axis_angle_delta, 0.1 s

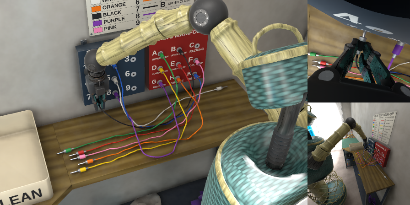R 839 122 932, 15 -3 -99, -17 -99 1, 14. Base. Camera -369 602 2007, 65 -40 -64, -52 -86 1

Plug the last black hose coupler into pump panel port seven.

position: 2.0 -0.3 0.1; rotation: -0.06 -1.00 0.00 6.0; gripper: 0.0
base: 0.0 0.0 0.0
